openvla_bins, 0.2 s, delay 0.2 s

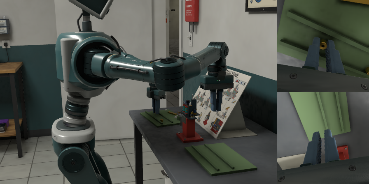R 284 57 1270, 2 98 20, -98 6 -19, 8. L 94 100 1827, 2 98 21, 52 17 -84, 12. Base. Camera 1379, -3 -98 -22

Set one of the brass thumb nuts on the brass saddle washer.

128 128 128 128 128 128 21 139 114 92 129 100 122 22 128 128 128
